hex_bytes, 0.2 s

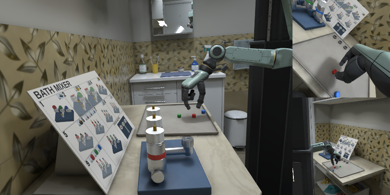R 202 273 926, 0 100 0, -99 0 -13, 14, tips 20 33 148, 21 80 150, 8 52 90, -13 48 80. Base. Camera 337, -2 23 97, 100 7 0

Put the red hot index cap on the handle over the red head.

7FF8018CB800800800DF6800800800800800800800800800800800800800800800
